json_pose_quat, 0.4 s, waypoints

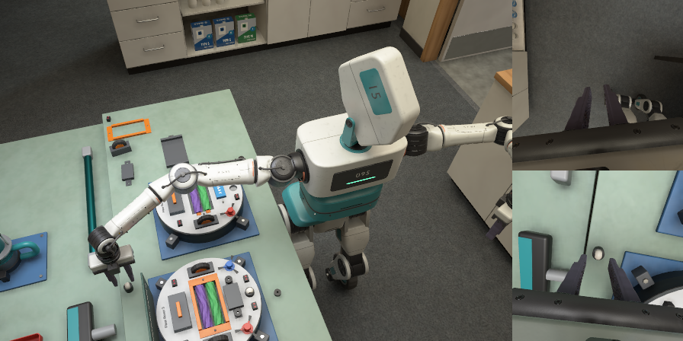R 126 -819 82, 0 0 -100, -4 100 0, 44. L 382 399 208, 0 0 -100, 32 -95 0, 25. Base. Camera 885 -563 1440, -62 18 -77, 28 96 -1
{"right": {"position": [0.126, -0.819, 0.082], "rotation": [0.001, -0.022, 1.000, 0.001], "gripper": 0.044}, "left": {"position": [0.382, 0.399, 0.208], "rotation": [0.000, 0.986, 0.164, -0.001], "gripper": 0.025}, "base": [0.000, 0.000, 0.000]}

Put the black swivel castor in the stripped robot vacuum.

{"right": {"position": [0.125, -0.818, 0.028], "rotation": [0.001, -0.023, 1.000, 0.002]}, "left": {"rotation": [0.001, 0.986, 0.164, 0.000]}}
